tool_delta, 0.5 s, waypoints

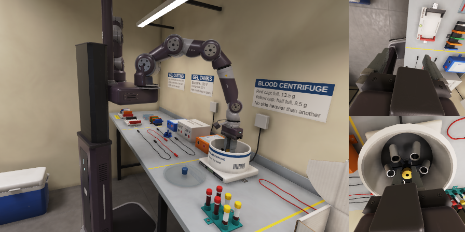R 291 363 866, 1 100 0, 49 0 -87, 26. L -437 168 1505, 0 100 -1, 93 0 36, 94. Base. Camera 464, 1 23 97, 100 -5 0

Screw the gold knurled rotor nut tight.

R497499500500500627475 L500500500500500500500 B500500500
